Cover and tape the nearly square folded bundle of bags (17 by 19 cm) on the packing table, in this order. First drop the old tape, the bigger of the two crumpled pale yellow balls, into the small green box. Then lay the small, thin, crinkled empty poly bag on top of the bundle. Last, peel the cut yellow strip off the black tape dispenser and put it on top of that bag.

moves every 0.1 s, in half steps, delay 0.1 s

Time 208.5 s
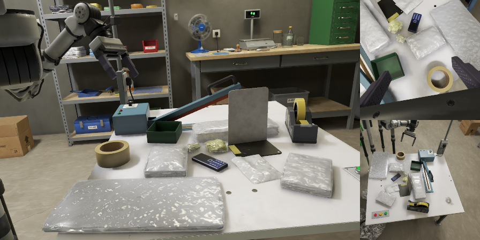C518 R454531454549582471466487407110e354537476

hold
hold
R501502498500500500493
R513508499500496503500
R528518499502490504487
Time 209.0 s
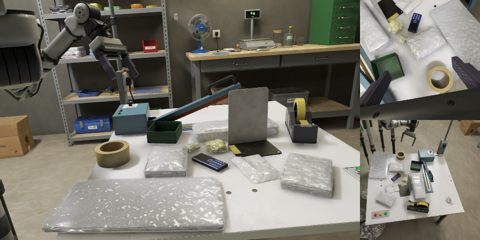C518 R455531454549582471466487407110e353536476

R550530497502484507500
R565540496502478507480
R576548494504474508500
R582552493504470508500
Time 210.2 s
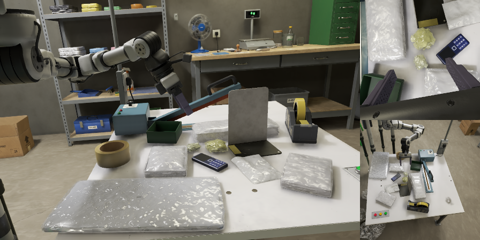C518 R502562451543590507526495403090e399526493

R570556492506470499500
R562554491506474499500
R543544492504480498500
R526532495502486497500
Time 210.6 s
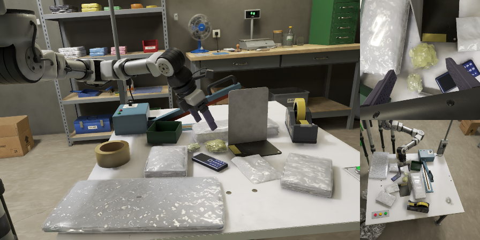C518 R517574449541589519545499411090e419530490

R511516498
R503504500501498498500
hold
hold
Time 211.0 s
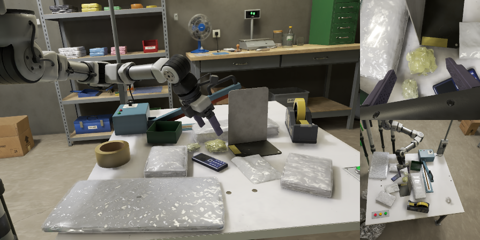C518 R519577449541588522549499413090e423532489

R506516502500494500500
R514534505501488498500
R518552506501486498500
R517562507501488498500
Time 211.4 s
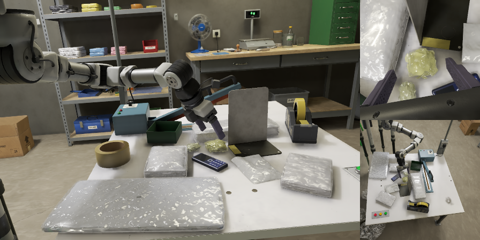C518 R521582449540588525554499416090e424534488

R510556503501492498500
R504542501
R500522500
hold
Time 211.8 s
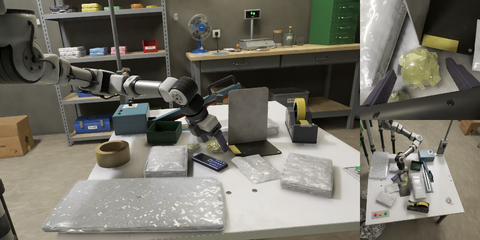C518 R523593450539588527558499419090e426540485

hold
R502498501500500500460
R502498501500500500460
R500500500500500500460
hold
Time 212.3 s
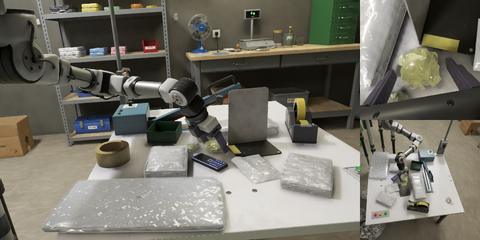C518 R523593450540588527558499418090e426540485

R500500500500500500460
R500500500500500500460
R500500500500500500490
R500500500500500500490
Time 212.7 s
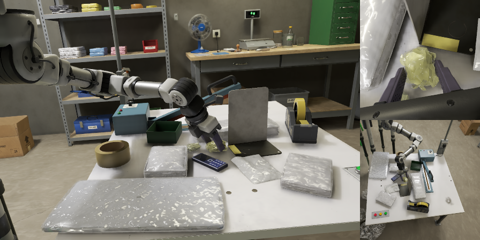C518 R523593450540588527558499418051e426541485

R500500500500500500490
R500500500500500500492
hold
hold
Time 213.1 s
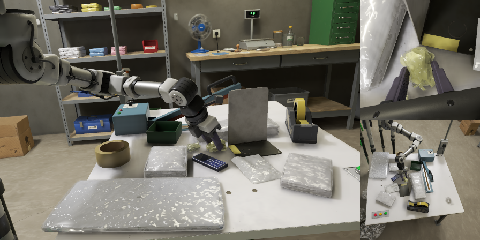C518 R523593450540588527558499419043e426540485

hold
hold
hold
hold
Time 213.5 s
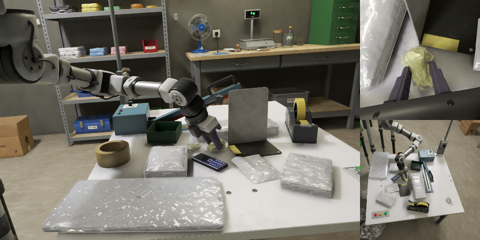C518 R523593450540588527558499419033e426540485

R498484499499500502490
R495464496500500503500
R487442501500500503507
R476428509502500504500
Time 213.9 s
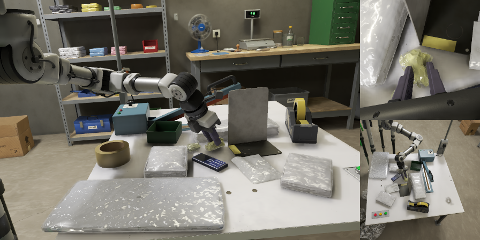C518 R522588449539588527558500418025e427539486

R457426528501500506500
R442436542501502506500
R431452554501500506500
R428464561501500506500
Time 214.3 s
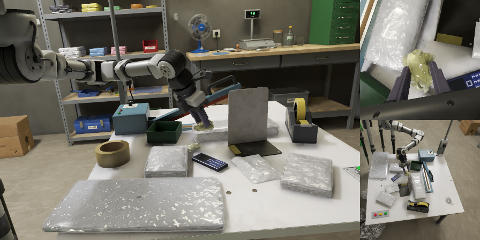C518 R512573456536589528557502418035e419531490

R424476566501500506497
R423484568501500506496
R421490566501500506509
R423496565501500506500
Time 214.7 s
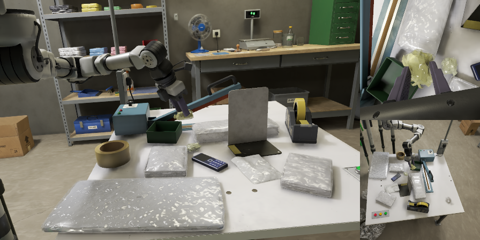C518 R495568470532590528557505418034e399527493

R424506556501500506500
R430516545501500506500
R449522525502500504500
R471524509
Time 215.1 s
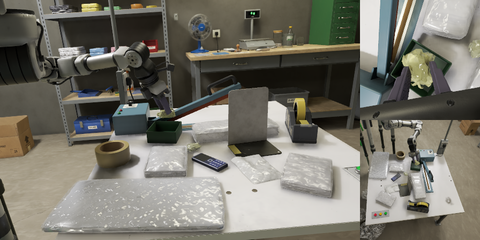C518 R479570481529591529557507418034e378526490

R488516499
hold
R500500500
R500500500
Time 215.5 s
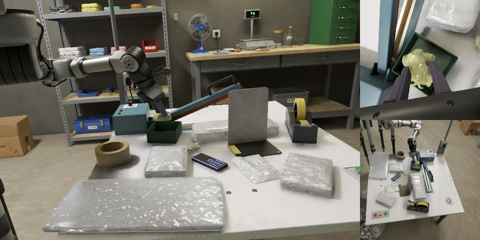C518 R477572481529591529557508418034e374527488

hold
R500504500
R502518501
R504536505
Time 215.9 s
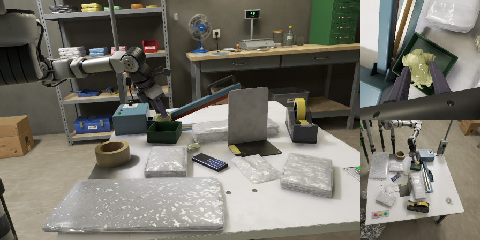C518 R477573481529591529557508418034e374527488

R505552506
R505558506
R505550506
R504538505500500500540
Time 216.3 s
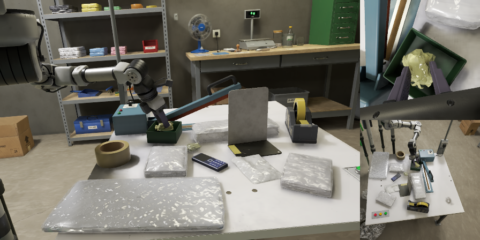C518 R478584483529591529557508418034e374532487

R500520503500500500540
R499506502500500500540
R500500500500500500540
R500498500500500500533
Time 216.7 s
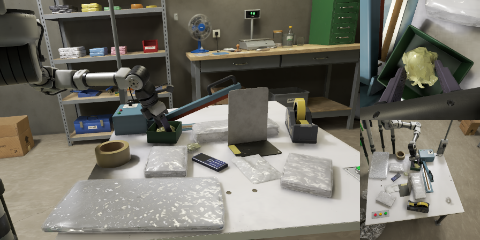C518 R478588483529591529557508418060e374534487

hold
hold
hold
hold
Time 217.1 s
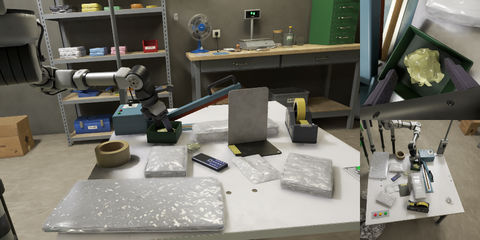C518 R478588483529591529557508418086e374534487

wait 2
R500484497500500500504
R499464494500500500506
R506442485500502500500
R519430474500504500500
